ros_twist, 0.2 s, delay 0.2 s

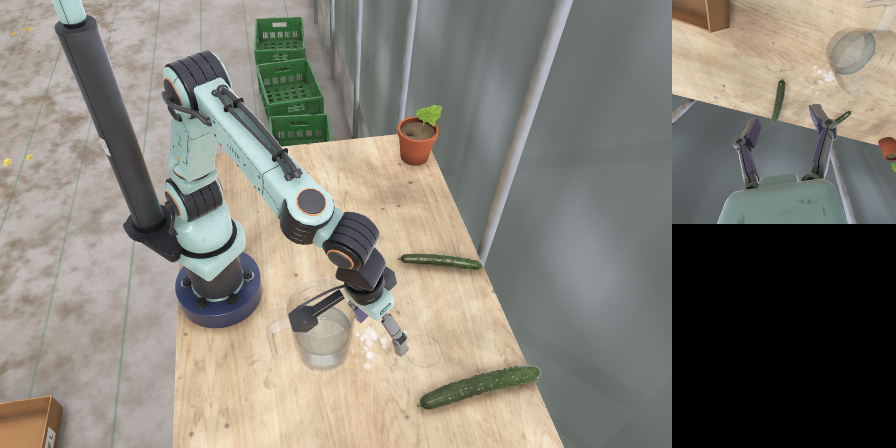R -47 -395 297, 17 -14 -98, 22 97 -11, 63. Camera -386 -562 920, 55 39 -74, 58 -82 0

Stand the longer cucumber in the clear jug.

twist: {linear: {x: 0.064, y: -0.068, z: -0.204}, angular: {x: -0.13, y: -0.44, z: -0.34}}
gripper: {position: 0.063}
